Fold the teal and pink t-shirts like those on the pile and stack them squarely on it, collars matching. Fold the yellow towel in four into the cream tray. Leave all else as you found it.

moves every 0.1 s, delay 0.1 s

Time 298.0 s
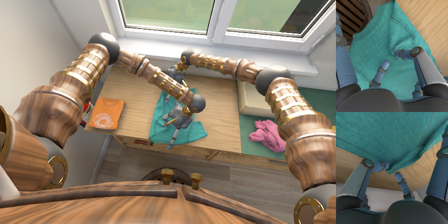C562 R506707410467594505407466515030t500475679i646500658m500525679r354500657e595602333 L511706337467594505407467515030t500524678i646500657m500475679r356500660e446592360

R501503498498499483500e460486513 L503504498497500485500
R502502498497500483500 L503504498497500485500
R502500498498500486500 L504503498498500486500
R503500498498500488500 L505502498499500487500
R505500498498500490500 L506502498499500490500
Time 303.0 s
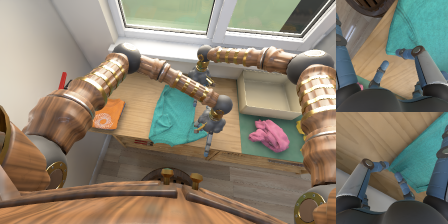C562 R551703402500600500401500516030t500475679i646500658m500525679r354500657e614587331 L559703327500600500401500516035t500527678i646500657m500472679r356500660e465599356

R500508499 L498509498
R501510499 L498512498
R501511499 L499514498
R501511499 L499513500
R500510498 L499510500
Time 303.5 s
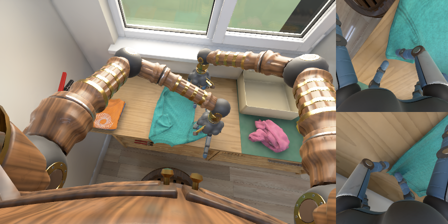C562 R552709402500600500401500516030t500475679i646500658m500525679r354500657e612591331 L559710327499600500401499516035t500527678i646500657m500472679r356500660e466604354

R500507498 L499506499
hold
L499502499t500501501
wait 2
R499501500t500502500m500498500 L498502499t500500501m500501500r498500498
R498501500t500505500m500495500 L497502499t500497501m500504500
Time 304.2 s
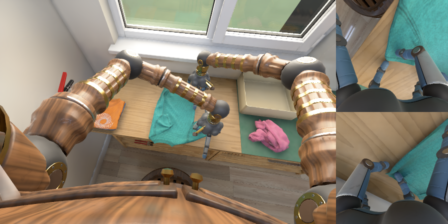C562 R552711402500600500401500516029t500475679i646500658m500524679r354500657e612592331 L559711327499600500401499516035t500527678i646500657m500473679r356500660e466604354

R498501499t500505500 L496502500t500497501
R498500499t500505500m500496501 L496502500t500497501m500504500
R497500499t500505500m500497501 L497503499t500497501m500504500
Rt500505500m500496501e494500503 L497502499t500497501m500504500e498499501
R498501499t500505500m500496501 L497502499t500502501m500504500
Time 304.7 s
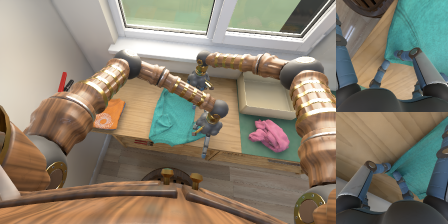C562 R551711403500600500401500516015t500482679i646500658m500517678r354500657e611593331 L558711327499600500401499516024t500520678i646500657m500477679r357500661e465604354

R498501499t500505500m500496501 L497503499m500505500
R498501499t500505500m500496501 L497503499m500505500
R498501499t500505500m500496501 L496502500m500504500
R498501499t500506499m500496500 L496502500m500504500
R498501499t500507499m500501500 L496502500m500504500
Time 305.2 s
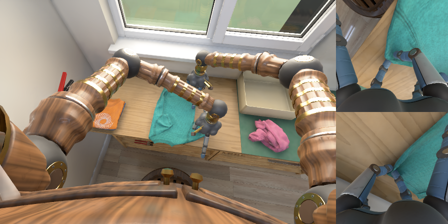C562 R550711403500600500401500516000t500489680i646500658m500509679r354500657e610592332 L557711327500600500401500516015t500519677i646500657m500485678r357500661e464604355

R498502499t500508495i499500501m500491495r501500501 L496502499m500504500
R497502499t500518489i494500505m500476485r505500505 Lm500504500
Rt500526481i492500506m500463473r508500506 Lm500504500
Rt500529479i492500506m500462470r508500506 L497502500m500504500
Ri492500506r508500506 Lm500504500
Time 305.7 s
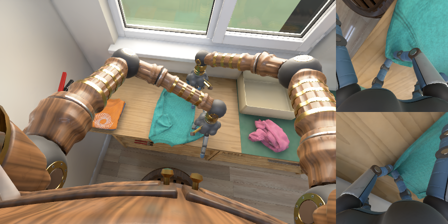C562 R550711403500600500401500516000t500490680i640500662m500509679r359500661e610592332 L556711327500600500401500516010t500519677i646500657m500490678r357500661e463604355

Rt500529480i492500505r508500505 Lm500505502
Ri492500505r508500505 Lm500505502
Ri492500505r508500505 Lt500501501m500505501
Ri492500505r508500505 Lt500490496i497500503m500514490r499500499
Ri492500505r508500505 Lt500480489i493500506m500527478r502500502
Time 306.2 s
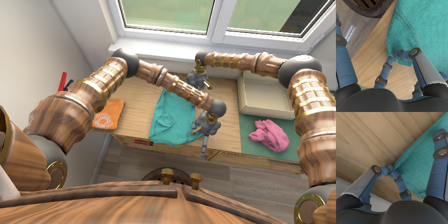C562 R550711403500600500401500516000t500491680i628500670m500509679r371500670e610592332 L556711328500600500401500516005t500521679i646500657m500497681r357500661e463603355

Ri491500504r509500504 Lt500475484i493500506m500535470r506500505
Ri493500503r508500504 Li492500506m500537471r508500506
R498500499500500499500i495500502 L496498499500500499500t500478486i492500506r508500506
R497497499500500498500 L494492500500500498500i492500506r506500505
R496493500499500496500 L491483501499500496500i492500505r507500504
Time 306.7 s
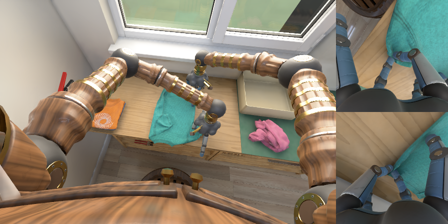C562 R549710403501600500401501516000t500491680i616500676m500509679r383500677e609591332 L555710327501600500401501516000t500517677i635500667m500498679r367500668e460603355

R494490500499500494500 L487476501499500495500i492500505r504500503
R493489499499500493500 L483474502499500495500i492500505e469487507
R494489499499500493500 L482474502499500494500i492500505e467486506
R494489500499500493500 L480476502499500494500i494500503e464488504
R493490500499500493500 L479479502499500495500i497500501
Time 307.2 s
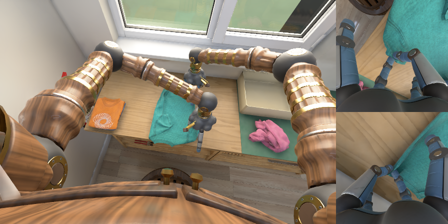C562 R548706403511599498402511516000t500491680i616500677m500509679r384500677e603588335 L549699328510600499402510516000t500517677i624500674m500498679r372500672e447598358

R495494499 L486486502499500497500i498500501
R498497499 Li497500501
L500499499
L501500499
Li498500501
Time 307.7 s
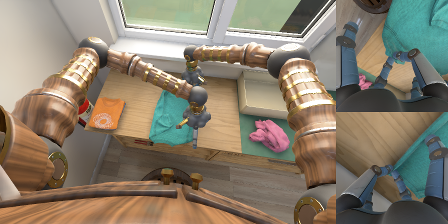C562 R546703403517599497403517516000t500491680i616500677m500509679r384500677e599586337 L544693329515599498402515516000t500517677i617500676m500498679r371500671e437595358

hold
hold
hold
hold
hold
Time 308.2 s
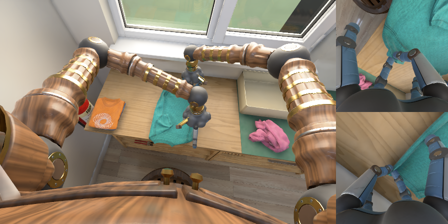C562 R546704403517599497403517516000t500491680i616500677m500509679r384500677e599586337 L544693329515599498402515516000t500517677i616500677m500498679r371500671e437595358

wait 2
R497496499500500497500 L489492501500500497500
R493493500499500494500 L479484502499500495500
R490492500499500493500 L473483503499500494500
R490493500499500493500 L472485504499500494500e457491493
R491494500499500493500 L473488504499500494500e456491491
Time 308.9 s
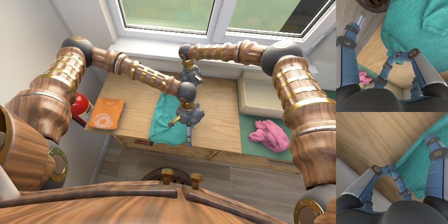C562 R544701403526597496405526516000t500491680i616500677m500509679r384500677e591585340 L534686331523597497404523515000t500517677i616500677m500498679r371500671e420592356

R492495500499500493500 L473491503499500494500e456493488
R493496500499500493500 L473494504499500495500
R492497500499500494500 L473496504499500495500
R491499500499500494500e471503502 L473499504499500494500
R492499500499500493500e468504502 L473502503499500494500
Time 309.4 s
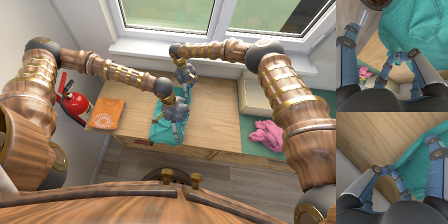C562 R540699404536593494408537515000t500491680i616500677m500509679r384500677e581585342 L520683334533594495407533515000t500517677i616500677m500498679r371500671e400589350

R492500500500499493500 L473505503498500495500
R493502499499500494500 L475507504498500495500
R494502500499500494500 L476510504499500494500
R494503500499500493500 L477512503500500494500
R493505499500500493500 L478515503499500495500
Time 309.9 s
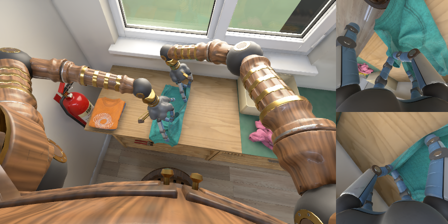C562 R536700405548587492414549514000t500491680i616500677m500509679r384500677e563589342 L505688336544589493412545514000t500517677i616500677m500498680r371500671e376590334

R494506499500500493500 L480517503499500495500
R495506500499499494500 L482518503499500495500
R496507499499499494500 L484520502499500494500e488501487
R496507500500500493500 L486521501499500494500
R497507499500500493500 L487521501500500495500
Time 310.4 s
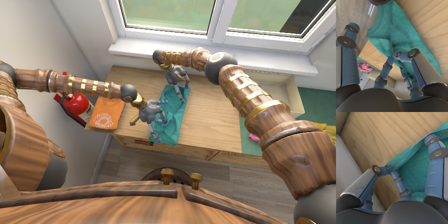C562 R533705405559580490421560513000t500491680i616500677m500509679r384500677e545597337 L496699338554584491417555513000t500517677i616500677m500498680r371500671e368591325

R498506498500499495500 L491518500500500496500
R499503498500499496500 L496513499499499497500
R501501497 L499506499
L500501499
hold
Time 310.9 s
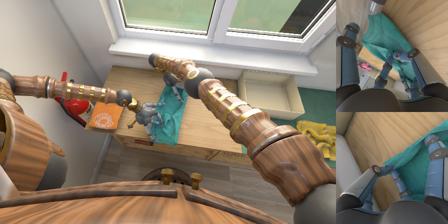C562 R532707406564576490425564512000t500491680i616501677m500509679r384500677e533605331 L493705339558581491420559512000t500517677i616500677m500498680r371500671e366594322

hold
hold
hold
L502499498
hold
L502499498500501500500
